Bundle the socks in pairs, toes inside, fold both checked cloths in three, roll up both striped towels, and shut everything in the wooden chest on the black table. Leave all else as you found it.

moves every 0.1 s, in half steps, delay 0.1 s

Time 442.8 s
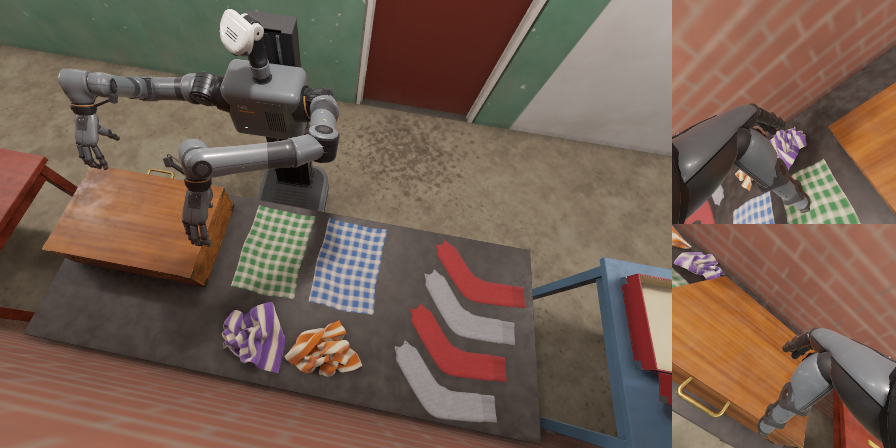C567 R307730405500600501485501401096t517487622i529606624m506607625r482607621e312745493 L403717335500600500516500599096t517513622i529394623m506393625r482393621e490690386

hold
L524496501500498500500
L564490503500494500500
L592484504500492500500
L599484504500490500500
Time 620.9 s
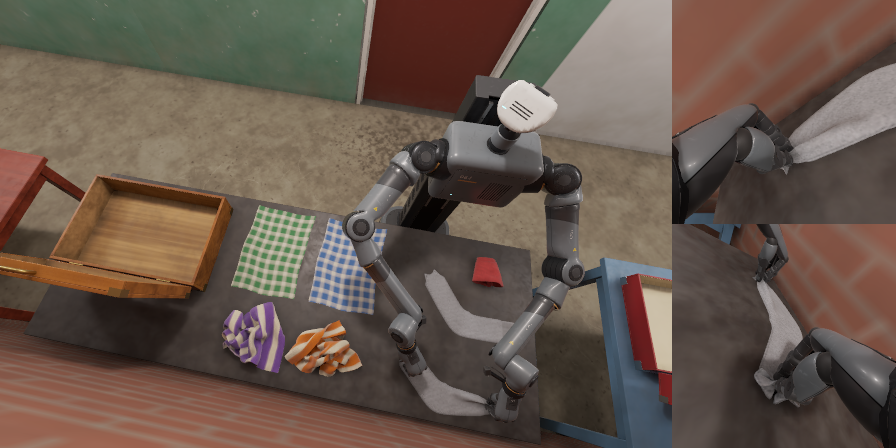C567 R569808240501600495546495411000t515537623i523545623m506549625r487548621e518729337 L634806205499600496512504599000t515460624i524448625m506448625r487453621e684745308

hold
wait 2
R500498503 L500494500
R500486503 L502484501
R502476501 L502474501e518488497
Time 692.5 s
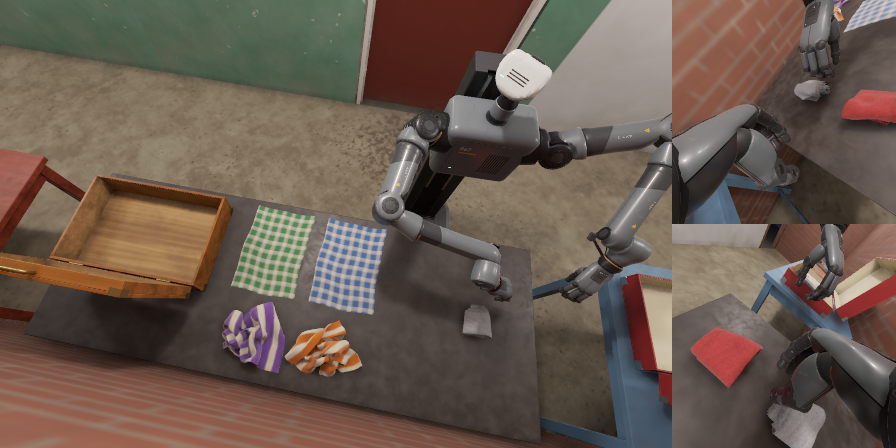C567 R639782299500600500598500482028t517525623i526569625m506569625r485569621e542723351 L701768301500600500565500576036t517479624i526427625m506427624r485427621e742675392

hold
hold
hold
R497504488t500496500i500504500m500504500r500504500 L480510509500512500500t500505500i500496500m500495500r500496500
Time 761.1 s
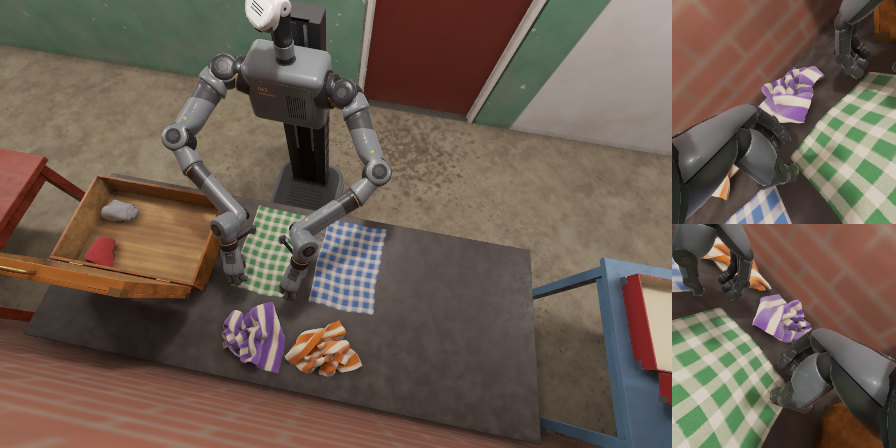C567 R413796317500600497506497400032t517523623i526571624m506571625r485572621e365731419 L459795305499600498542503591032t517477623i526429625m506429624r485429621e536738391

R486534489500512500500 L491530498499496502500
R484534488500514500500 L492532501499494502500e487512500
R487532490498512499500 L493530499500494500500
R492520494497508500500 L494518501
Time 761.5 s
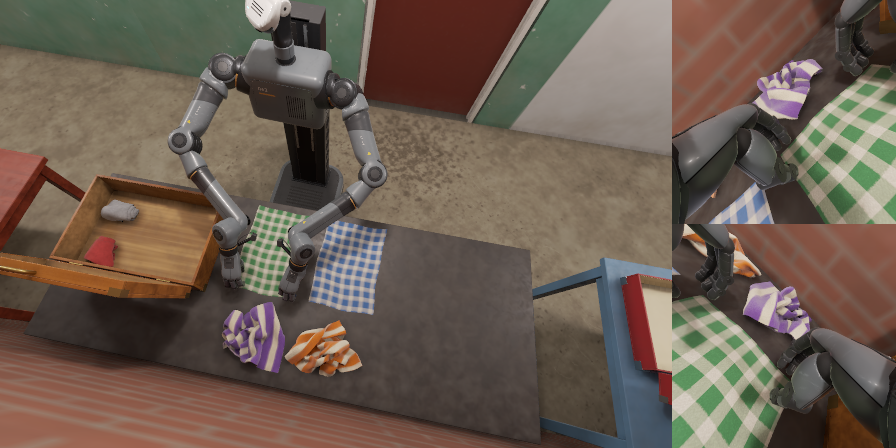C567 R410803315500600497497497400032t517523623i526571624m506571625r485572621e368735419 L458801305498600497539503592032t517477623i526429625m506429624r485429621e533740391

hold
hold
hold
hold
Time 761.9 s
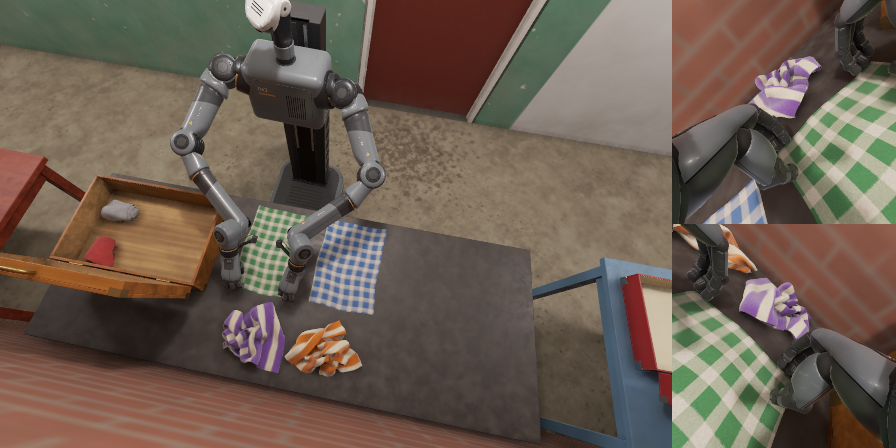C567 R410804315500600496495496400032t517523623i526571624m506571625r485572621e369736419 L457802305498600497539503592032t517477623i526429625m506429624r485429621e532741391

hold
R500506500 L500506500
R500512500 L500512500
R500516500 L500516500
R500516500 L500516500
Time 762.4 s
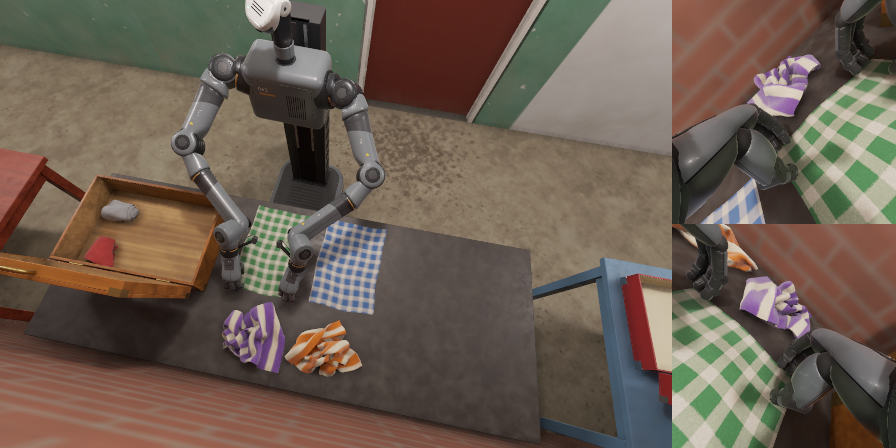C567 R409806314500600496495496400032t517523623i526571624m506571625r485572621e370737419 L457804305498600497538503592032t517477623i526429625m506429624r485429621e532742392

R502516501 L500514500
R499514502 L500512500
R499510502 L500508500
hold
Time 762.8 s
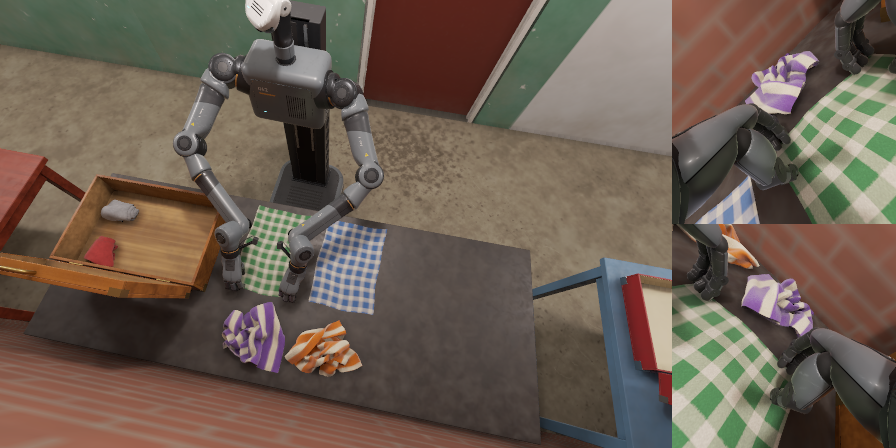C567 R409808315500600496496496400031t517523623i526571624m506571625r485572621e371738419 L457806305498600497539503592031t517477623i526429625m506429624r485429621e531743392

hold
R499510502t500502501i500498501m500497500r500496500 L502506501t500499500i500503500m500502500r500504500
R499510504t500504500i500496500m500495499r501494500 L502506504t500496500i500505500m500505500r501506500
R499510507t500504500i500495500m500494500 L503506505
R499510507t501504500i499494500m500495500r501494500 L503506505i500505500m500505500r501506500
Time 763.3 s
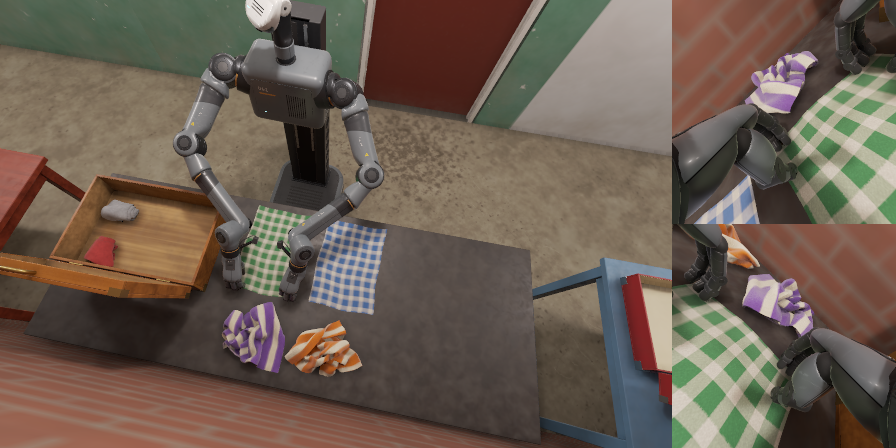C567 R410808316500600496496496400024t516527623i525568625m506566624r486567621e370738419 L457806306498600497539503592024t516474623i525433625m506433624r486434621e532743392

R498508506i500495500m500496500r501494500 L503506505t500498501i500505500m500505500r501506500
R498508506t501502501i499495500m500495500r501494499 L503506505t500498501i500505500m500505500r501506500
R501508506t500502501i499494500m500495500r501494499 L503506505t500498501i499505500m500505500r501506499
R501508506t500503500i499494500m500495500r501494500 L503506505t500497500i499505500m500505500r501506499
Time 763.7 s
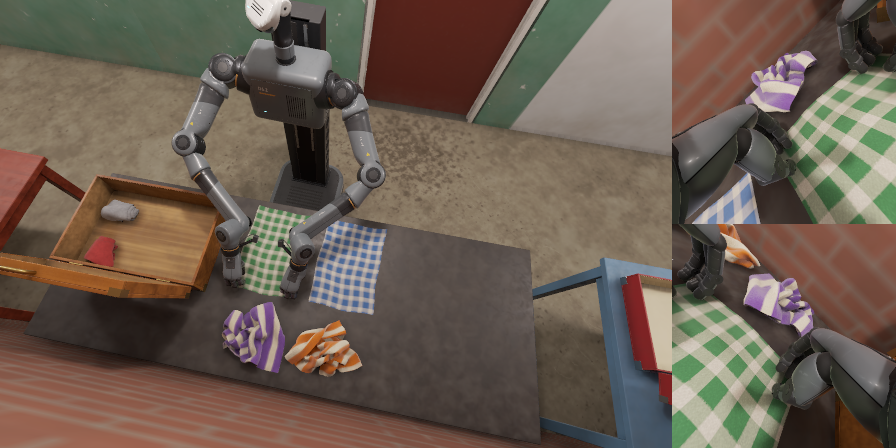C567 R410808317500600496496496400013t517532623i525562625m506561625r486560621e369739420 L458806307498600497539503592014t517469623i525439625m506438624r486441621e533743393

R499508507t500504500i499494500m500495500 L503506505t500497500i499505500m500505500r501506500
R499508507t500504500i499494500m500495500r500495500 L503506505t500497500i499506500m500505500
R499508507i499494500m500495500r501494500 L503506505t500498501i499506500m500505500r500505500
R498508506t500503501i499493500m500495500r501494500 L503506505t500497501i499506500m500505500r501506500
